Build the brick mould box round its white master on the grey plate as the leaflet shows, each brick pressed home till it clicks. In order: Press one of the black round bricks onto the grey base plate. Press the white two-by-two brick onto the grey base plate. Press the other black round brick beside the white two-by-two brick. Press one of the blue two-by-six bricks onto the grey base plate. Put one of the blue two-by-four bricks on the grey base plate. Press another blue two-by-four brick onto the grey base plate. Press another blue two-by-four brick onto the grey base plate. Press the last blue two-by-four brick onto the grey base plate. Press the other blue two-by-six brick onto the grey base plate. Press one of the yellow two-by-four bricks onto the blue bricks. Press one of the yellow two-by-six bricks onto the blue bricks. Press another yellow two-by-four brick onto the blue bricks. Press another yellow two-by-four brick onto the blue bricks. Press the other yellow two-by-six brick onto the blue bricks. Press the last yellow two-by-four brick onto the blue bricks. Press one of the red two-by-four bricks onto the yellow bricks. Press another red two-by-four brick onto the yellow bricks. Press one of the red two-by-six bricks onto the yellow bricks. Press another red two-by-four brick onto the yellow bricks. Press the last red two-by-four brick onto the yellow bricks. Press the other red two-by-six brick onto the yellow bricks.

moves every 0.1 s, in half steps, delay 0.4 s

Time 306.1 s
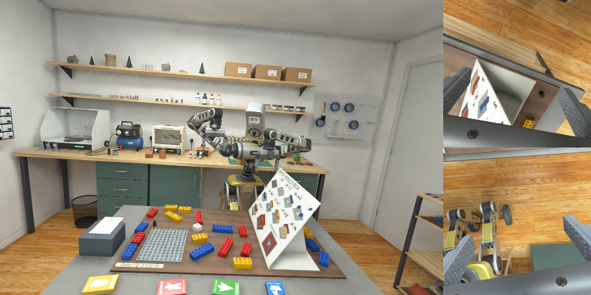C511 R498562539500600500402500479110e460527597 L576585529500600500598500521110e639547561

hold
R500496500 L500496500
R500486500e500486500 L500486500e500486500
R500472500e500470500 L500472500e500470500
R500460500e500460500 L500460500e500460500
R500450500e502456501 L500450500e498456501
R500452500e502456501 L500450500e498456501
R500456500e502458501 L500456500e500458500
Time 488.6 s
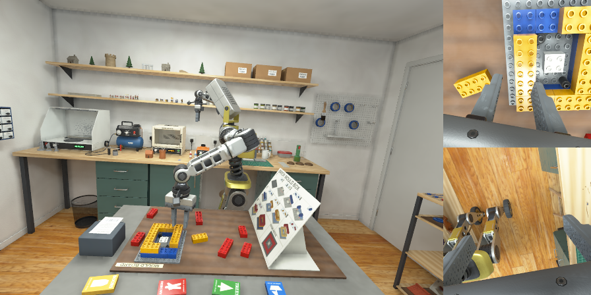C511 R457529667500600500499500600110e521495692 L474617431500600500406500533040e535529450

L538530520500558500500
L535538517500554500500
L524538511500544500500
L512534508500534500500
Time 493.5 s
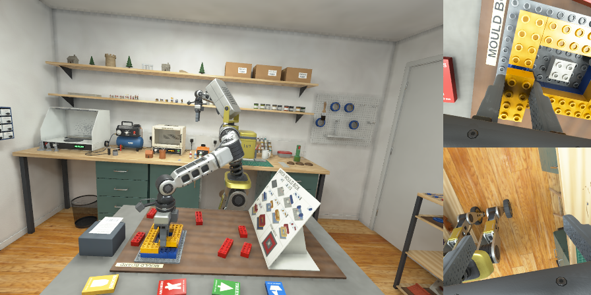C511 R457529667500600500499500600110e521495692 L462623412500600500496500600031e518541448

L500520500
L500520500
L500516500
L498512501
L498508501
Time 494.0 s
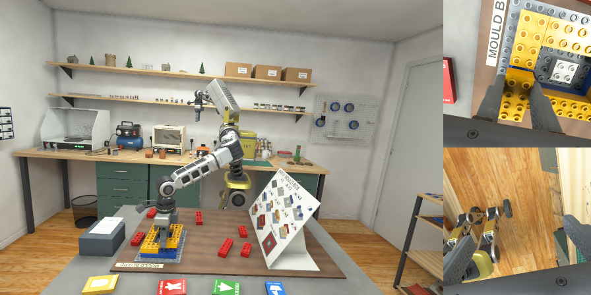C511 R457529667500600500499500600110e521495692 L462626412500600500496500600031e517542448

L499508502
L500510500
L500514500
L500518500
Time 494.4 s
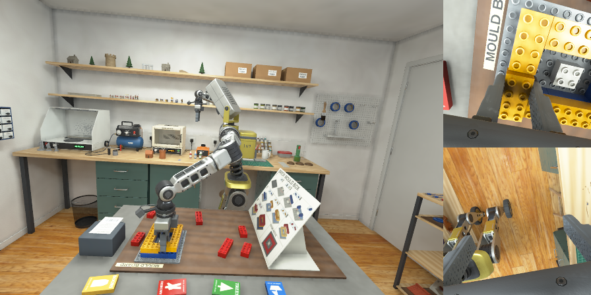C511 R457529667500600500499500600110e521495692 L462629412500600500496500600031e516544448

L500524500
L500528500
L500528500500502500500
hold
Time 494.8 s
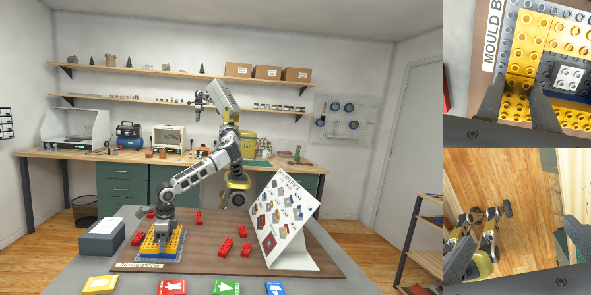C511 R457529667500600500499500600110e521495692 L462630412500600500496500600031e515544448

hold
L500516500
L500508500
L500506500
